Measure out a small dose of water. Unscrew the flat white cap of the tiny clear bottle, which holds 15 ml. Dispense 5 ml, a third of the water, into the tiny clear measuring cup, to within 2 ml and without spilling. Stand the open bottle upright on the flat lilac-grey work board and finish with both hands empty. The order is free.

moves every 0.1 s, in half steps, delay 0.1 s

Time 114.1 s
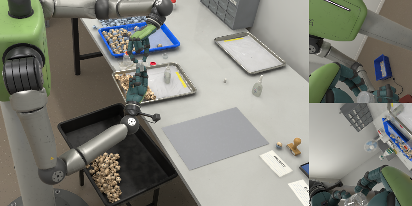C540 R504725564489413548532543585029t515524625i524568625m507568626r490540566l479539559e435766466 L502717570512586451592509537021t516472624i524436625m506436626r490457556l478458551e460707644

Rt499500500i500495500m500500499
Rt500505499i500498500m500497499
Rt501514496i499495498m499493497r500500498l500500498
Rt502521494i499492497m499490497r500500497l501500497
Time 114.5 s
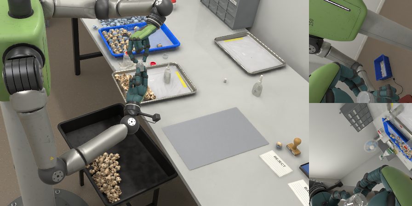C540 R504726564489413548532543584026t515525625i524566626m507567626r490540566l479539559e435766466 L502717570512586451592509537021t515472624i524436625m506435626r490457556l478458551e460707644

Rt501516496i499493498m499492497
Ri499492498m500491497r500500497l501501497
Rt501515496r500500497
Rl500500498
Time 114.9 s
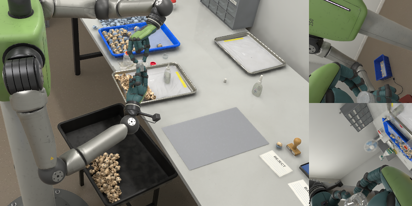C540 R504725564489413548532543585024t515527624i524565625m506566625r490540563l479540556e435766466 L502717570512586451592509537021t516472624i524436625m506435626r490457556l478458551e460707644

Rr500500497l500500498
L500500500500496503500
R500500500500504497500r500500497l500501498 L500500500498484510500
R500500500500508494500 L500500500495466518500
